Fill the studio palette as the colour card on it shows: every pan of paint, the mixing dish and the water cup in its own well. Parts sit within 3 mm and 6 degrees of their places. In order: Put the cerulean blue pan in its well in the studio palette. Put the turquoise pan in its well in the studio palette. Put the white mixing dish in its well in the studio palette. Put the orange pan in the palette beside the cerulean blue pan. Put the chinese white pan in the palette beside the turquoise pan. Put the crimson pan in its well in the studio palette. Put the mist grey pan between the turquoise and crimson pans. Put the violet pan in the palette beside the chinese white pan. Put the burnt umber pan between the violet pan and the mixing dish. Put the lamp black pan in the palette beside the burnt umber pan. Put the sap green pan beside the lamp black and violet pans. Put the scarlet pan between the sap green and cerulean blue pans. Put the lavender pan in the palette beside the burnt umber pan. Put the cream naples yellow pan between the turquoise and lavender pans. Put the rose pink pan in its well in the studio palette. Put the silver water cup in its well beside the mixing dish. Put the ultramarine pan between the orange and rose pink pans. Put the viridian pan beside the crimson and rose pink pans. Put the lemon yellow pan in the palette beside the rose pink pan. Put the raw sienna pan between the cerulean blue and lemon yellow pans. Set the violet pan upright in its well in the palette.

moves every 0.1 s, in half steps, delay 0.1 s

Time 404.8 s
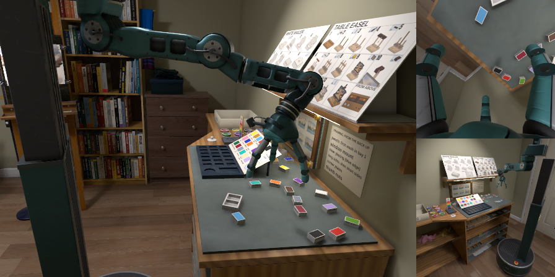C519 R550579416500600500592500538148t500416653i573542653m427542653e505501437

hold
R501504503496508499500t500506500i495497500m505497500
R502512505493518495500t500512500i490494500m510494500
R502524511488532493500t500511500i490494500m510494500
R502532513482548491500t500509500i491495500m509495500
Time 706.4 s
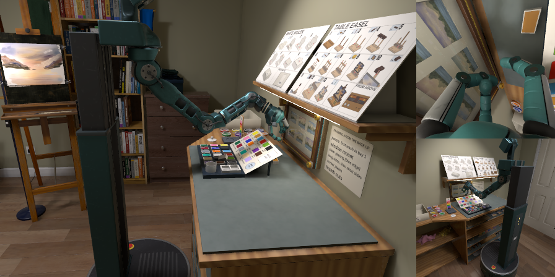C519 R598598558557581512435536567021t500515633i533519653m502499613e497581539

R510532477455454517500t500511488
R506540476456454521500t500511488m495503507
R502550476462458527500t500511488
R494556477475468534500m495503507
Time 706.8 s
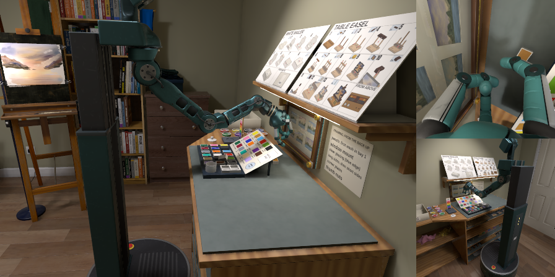C519 R600605553544590500413542526022t500517631i533519653m502499611e500579536

R489554479489480539500
R487544485497492536500m495503507
R489532491502498530500t500509489
R490522493504502524500m495503507
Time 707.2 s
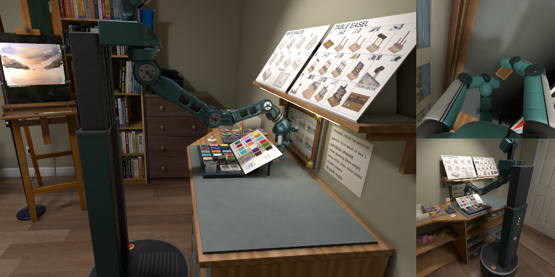C519 R598617548519598495402519506023t500519630i533519653m501499609e507571534

R492518495505504520500
R492516499505504516500t500508490m495503507
R494512500505504514500t500508490
R494508498505504510500
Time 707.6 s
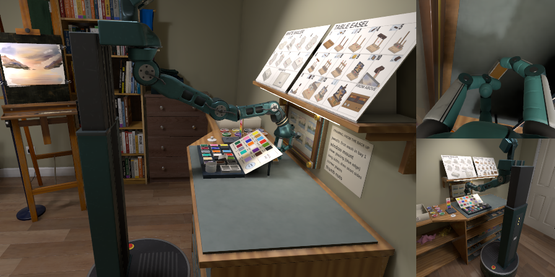C519 R595621548503600497400503509023t500520628i533519653m500500607e512562534

R494506498503502508500m496503507
Rt500507491
hold
Rm496503507
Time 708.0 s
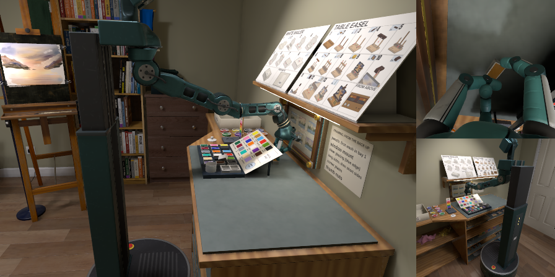C519 R594623547496600500401496510025t500522626i533519653m499501606e515557533

Rt500506491
Rt500497500m504498500
Rt500490511
Rt500492507m497502506
Rt500493504m496502507
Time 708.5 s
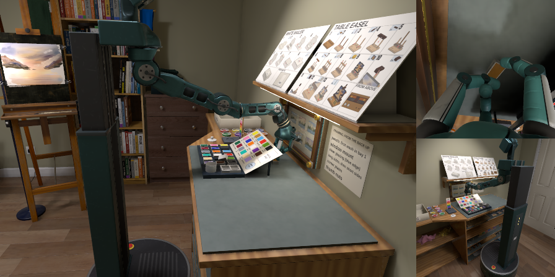C519 R594623547496600500401496510021t500517631i533519653m501500606e515557533

Rt500493502m496503507
Rt500493503m495503507
Rt500492504m495503507
Rt500492504m495503507
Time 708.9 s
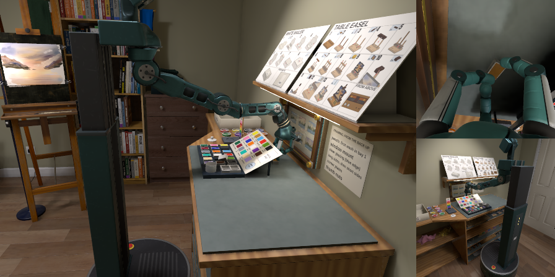C519 R594623547496600500401496510018t500508635i533519653m495503615e515557533

Rt500492504m494503506
Rt500492504m495503506
Rt500492503m496502505
Rt500492503m497501504
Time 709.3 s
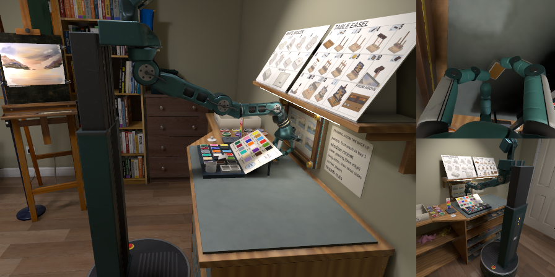C519 R594623547496600500401496510019t500498639i533519653m489506623e515557533

Rt500492502m498501504
Rt500503503m504497501
Rt500512495m504498502
Rt500513493m498501504
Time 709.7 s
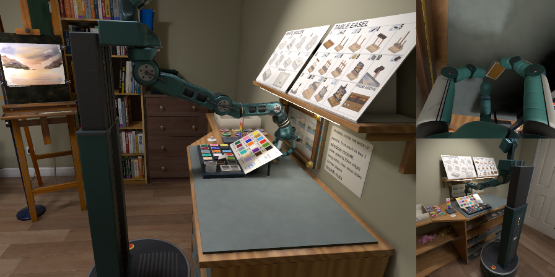C519 R594623547496600500401496510022t500494643i533519653m489507627e515557533

Rt500513492m495503505
Rt500512491m494503505
Rt500512491
Rt500512490m498501503
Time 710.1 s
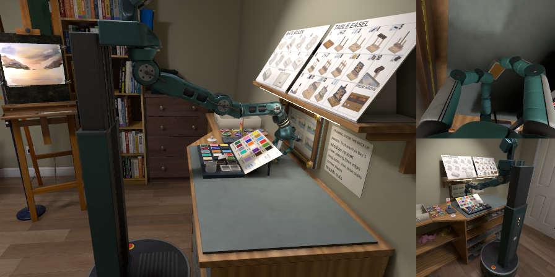C519 R594623547496600500401496510027t500509634i533519653m485509631e515557533

Rt500511489m498501503
Rt500510489m499501503
Rt500510489m498501503
Rt500508490m498501503
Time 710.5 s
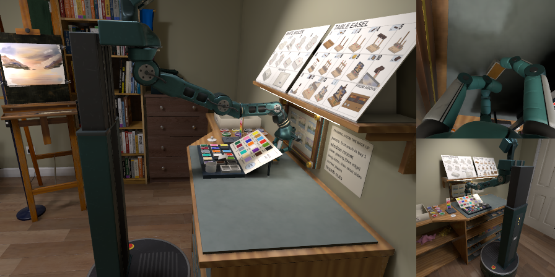C519 R594623547496600500401496510037t500522621i533519653m483510635e515557533

Rt500505492m498501503
Rt500503494m498501503
Rt500501495m504497502
Rt500501495m498501503
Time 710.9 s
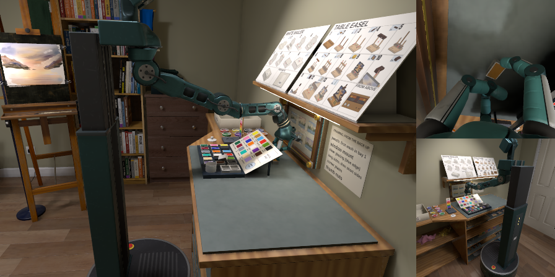C519 R594623547496600500401496510044t500529611i533519653m481511638e515557533

Rm497502503
Rt500500498m495503504
Rm496502503
Rm497502503
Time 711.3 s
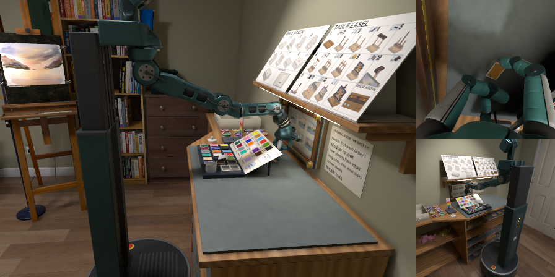C519 R594623547496600500401496510046t500530607i533519653m478512642e515557533

Rm497502503
hold
Rm497502503
Rm497502503
hold
Rm497502502
Rm497502502
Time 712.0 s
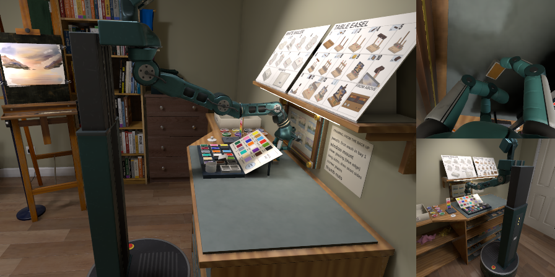C519 R594623547496600500401496510050t500530606i533519653m473516648e515557533

Rm497502502
Rm497502502
Rm497502502
Rm497502502
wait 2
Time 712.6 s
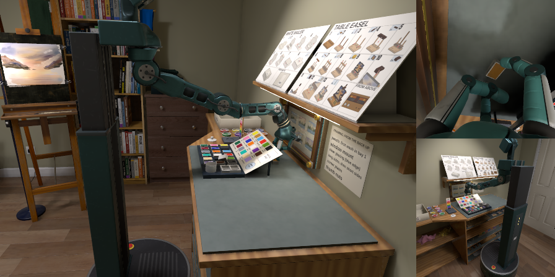C519 R594623547496600500401496510054t500530606i533519653m467519652e515557533

hold
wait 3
R498506500
R496514500500498500500
R494520502
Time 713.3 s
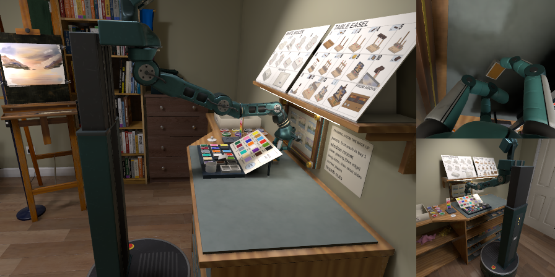C519 R594623547496600500401496510055t500530606i533519653m467519652e515557533

R492520501
R494518502
R496514500
R498506500
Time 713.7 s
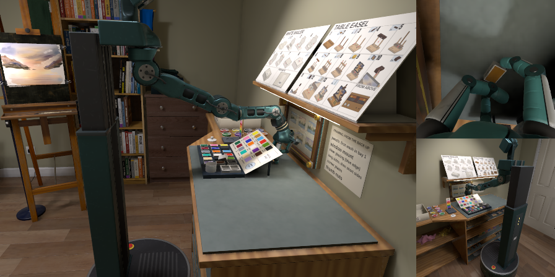C519 R593627548496600500401496509055t500530606i533519653m467519652e514560533

hold
hold
hold
Ri494496500m506497501
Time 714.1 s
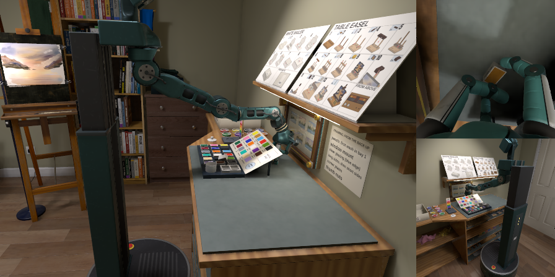C519 R592628548496600500401496509055t500530606i533519653m467519652e513560533

hold
Ri493496500m506496500
Ri494497500m506496500
Ri493496500m508496499
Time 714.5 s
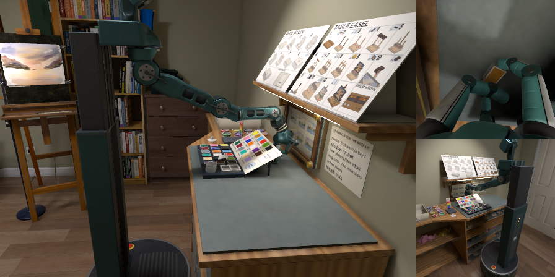C519 R592628548496600500401496509047t500530606i528516653m471517653e513560533

Ri493496499
Ri492495498m509495497
Ri490494497m511494496
hold
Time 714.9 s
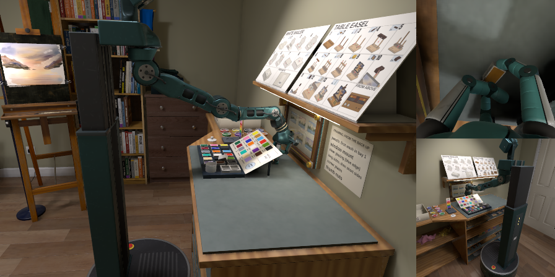C519 R592628548496600500401496509045t500530607i527516654m473516654e513560533

hold
R506482498
R512466499502500498500
R514468499502500494500
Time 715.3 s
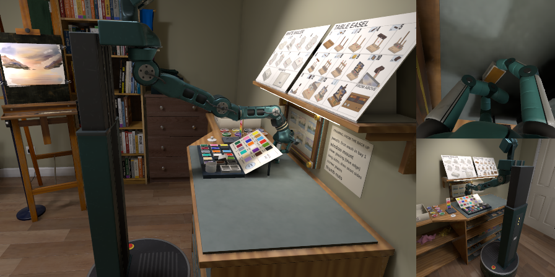C519 R593625547497600500400497509045t500530606i527515654m473516653e514560533

R510480501505502490500
R510482503507504484500
R510480503509504481500
R510478505512504479500
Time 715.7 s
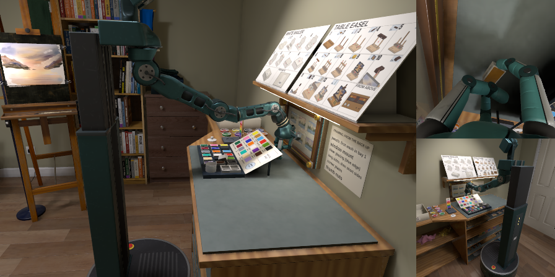C519 R596620548506600504401505511045t500530607i527515654m473516653e512564532

R512474507514506475500
R513466509520510471500
R515460513526514470500
R513456515534520474500
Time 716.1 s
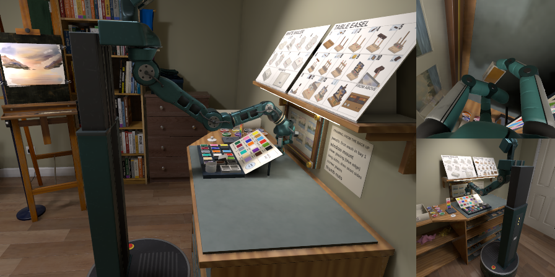C519 R599614550526595516405523519045t500530606i527515654m473516653e505575530

R511456517539526481500
R505460518541530487500
R499464518542532495500
R495468518544532501500
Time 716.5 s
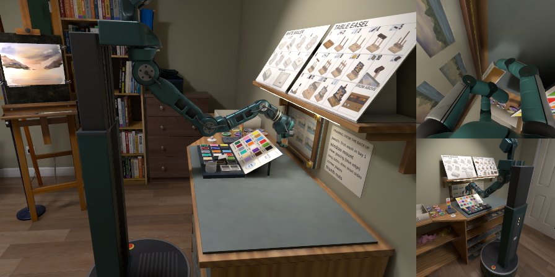C519 R602604554543583535414526545045t500530606i527516654m473516653e501581528

R493472518544534505500
R489478517544534507500
R487478517543534509500
R483480517547536513500
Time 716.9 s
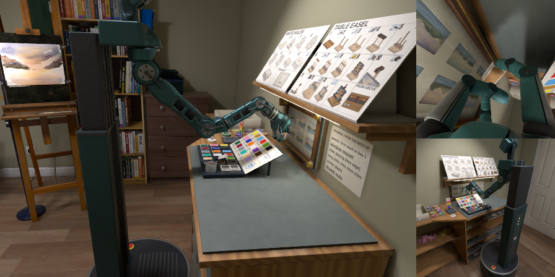C519 R600598558551571549429503570045t500530607i527516654m473516653e499583529

R479482517551538518500
R475484518555538520500
R473486518555540522500
R471488518554540524500
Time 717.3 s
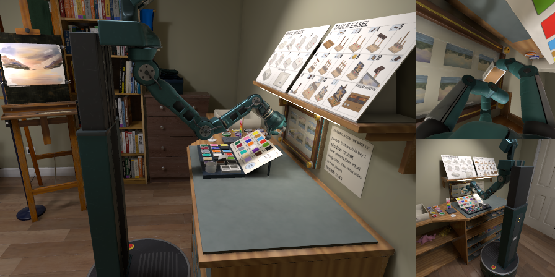C519 R595594562558557558453465581045t500530606i527516654m473516653e496585529

R469490518554538524500
R467492518554538526500
R467494516554538528500
R465496516554536530500
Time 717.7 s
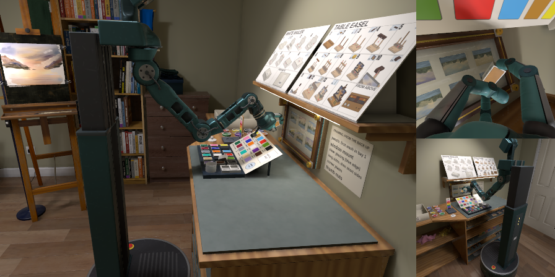C519 R588592566567544560486428568045t500530607i527516654m473516653e493588529

R463496515554536532500
R461500515554536534500
R459502515552536534500
R457504515550536536500
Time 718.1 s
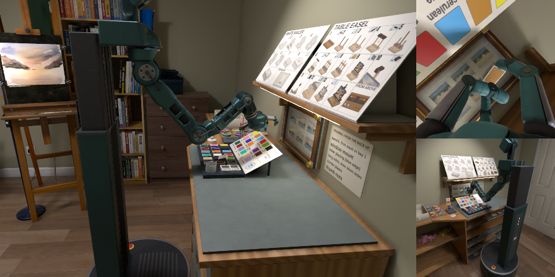C519 R580591570574537557521408533045t500530606i527516654m473516653e490591529

R457506517549536538500
R455508517549536540500
R453510515547536541500
R451512513543536543500
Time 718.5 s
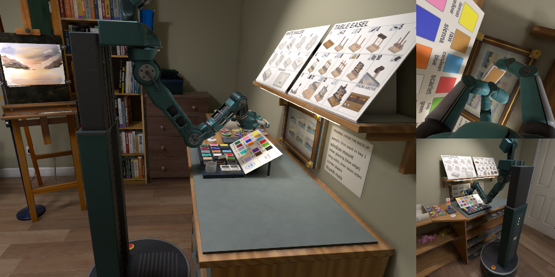C519 R570593573577540550550414490045t500530607i527516654m473516653e485594528

R451514513541536547500
R449516514538536551500
R447518514534536553500
R447520514528536554500
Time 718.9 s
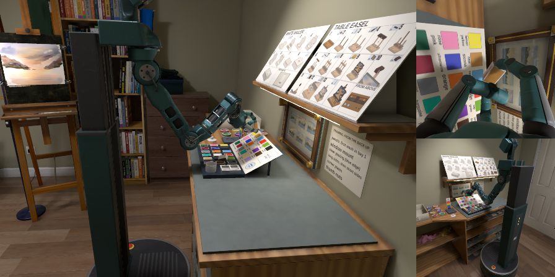C519 R559596576573553542568445452045t500530606i527516654m473516653e480597528

R445522514522536558500
R443524514516538559500
R443526514512538561500
R445528512506538563500
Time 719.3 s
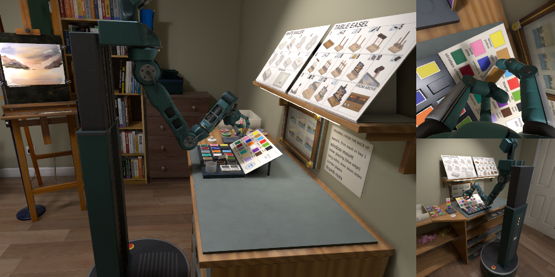C519 R546602579556576533566484426045t500530606i527516654m473516653e478598529

R447530510500538562500
R449532510494540560500
R453534509490540557500
R459536507484540553500
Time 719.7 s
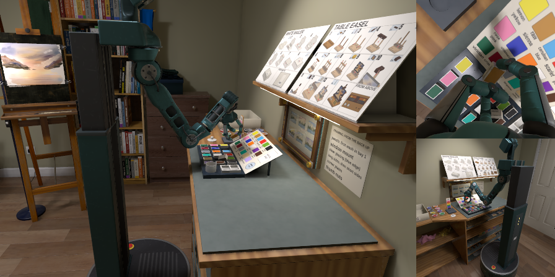C519 R534609581525595520543508410045t500530607i527516654m473516653e479597532

R468536506481540545500
R478530504482532533500
R488522503486522521500
R496512502493512510500
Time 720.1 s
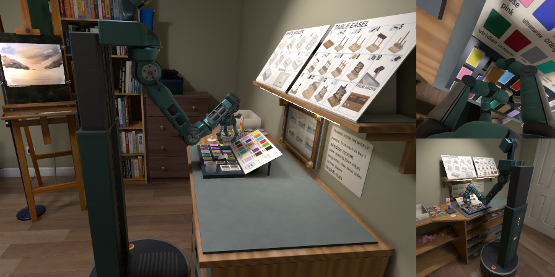C519 R527616582498600504516504401045t500530606i527516654m473516653e481595536

hold
hold
hold
R500512500502500498500
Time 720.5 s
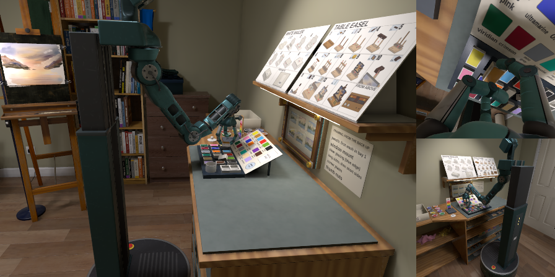C519 R526617582496600502512503401045t500530607i527516654m473516653e481594537

R500524498504498498500
R498524498504498498500
R500518500
R500512500
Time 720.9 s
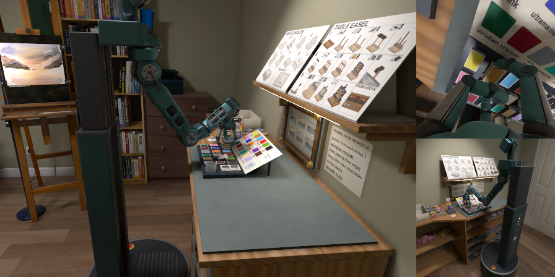C519 R526622582497600505513505401045t500530606i527516654m473516653e479596535

R500508500
R502506498498500500500
R502504498494500500500
R502502502490500497500
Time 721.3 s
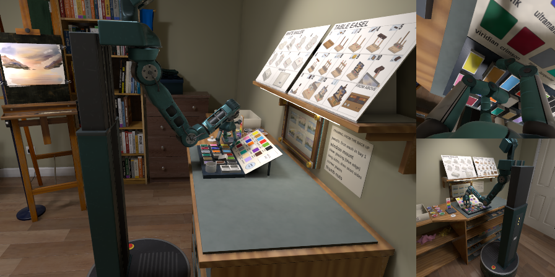C519 R526624581497600503513504401045t500530607i527515654m473516653e478596535

R502502504490500497500
R502502502494500500500
hold
hold
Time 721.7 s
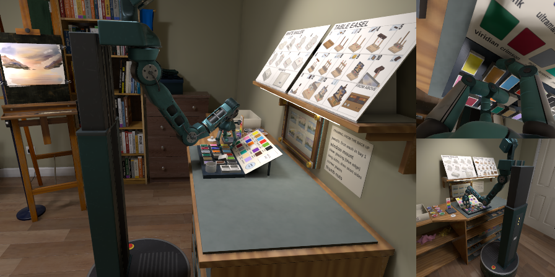C519 R526624582497600498513498401045t500530606i527515654m473516653e479596537

R500498500i504503500m498501499
Ri507504500m496503498
hold
Rm496502499
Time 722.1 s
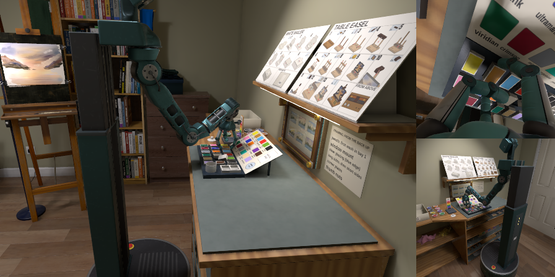C519 R527624582497600498513498401050t500530606i531518654m471517652e479596537

Ri500500499m500500501
R500500500i498499499m502499501
Ri498499500m503498502
Rm504498501
Ri499500500m502499500
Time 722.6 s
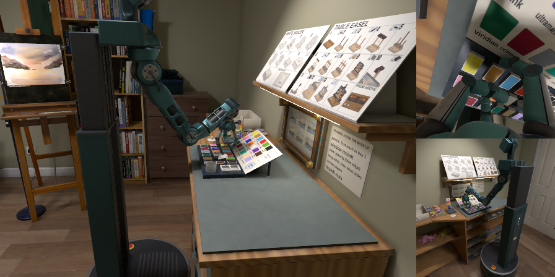C519 R527624582497600498513498401050t500530607i532518653m471517653e479595537

hold
Rm501500498
Rm500500498
hold
R500490500e500490500
R500474500m499500501e500474500
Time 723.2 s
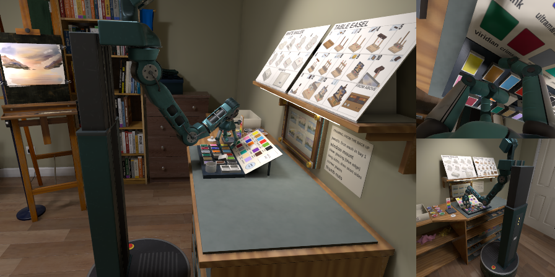C519 R527624582497600498513498401049t500530606i531518653m472516651e479595537

R500460500e500460500
R500458500i501500499e500456500
R500466500e498462500
R500482500e498480500
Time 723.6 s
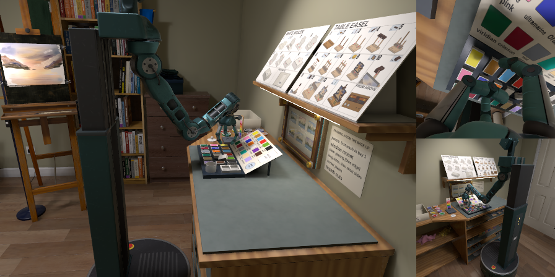C519 R527616582497600498513498401049t500530606i531518653m471517652e479588537

hold
hold
R500498500
hold
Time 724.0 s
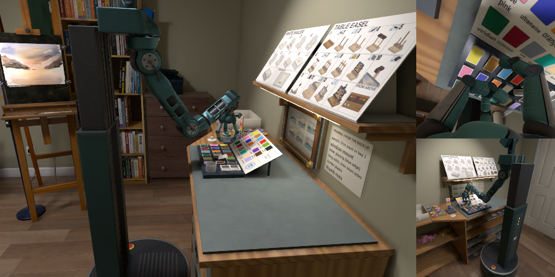C519 R527614582497600498513498401050t500530607i531518652m471517652e479586537

hold
B494500500
B480500500
B464500500
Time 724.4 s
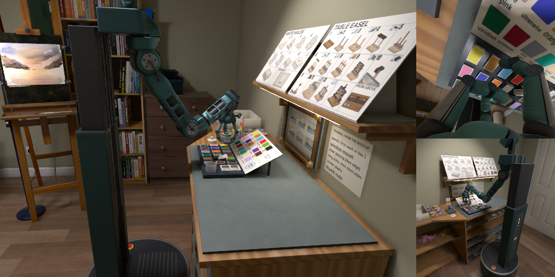C519 R526614582497600498513498401050t500530606i531518652m471517652e478586537

B455500500
B453500500
B460500500
B475500500
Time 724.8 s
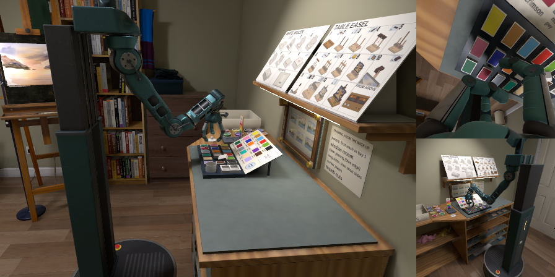C519 R505613579498600498513498401050t500530607i531518652m471517652e461586535

hold
hold
hold
hold
